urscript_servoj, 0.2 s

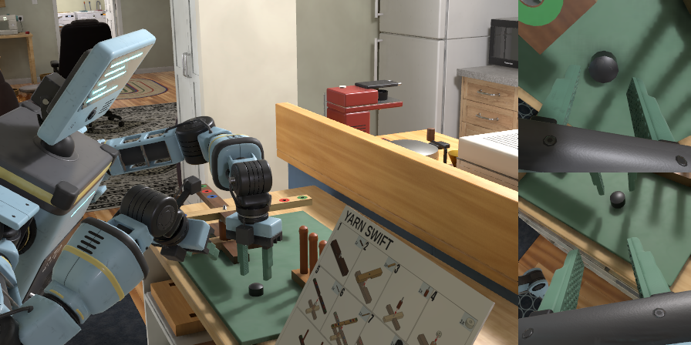R joints 90 65 -34 123 -73 71 -15, 460 -201 176, 26 72 -65, 94 -35 0, 44. L joints 134 1 -100 70 -75 86 129, 548 -42 64, 1 0 -100, 88 -48 1, 47. Torso joints 346. Base. Camera 664 -1414 682, -7 96 -28, 100 6 -3
servoj([1.5707, 1.1290, -0.5947, 2.1543, -1.2718, 1.2464, -0.2576]) # right
rq_move(153) # right
servoj([2.3405, 0.0173, -1.7396, 1.2184, -1.3140, 1.4981, 2.2482]) # left
rq_move(147) # left
set_torso([0.346])
set_base([0.000, 0.000, 0.0000])

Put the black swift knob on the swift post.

servoj([2.3095, 0.0225, -1.7587, 1.2421, -1.3380, 1.4637, 2.2652]) # left
set_base([0.000, 0.000, 0.0001])
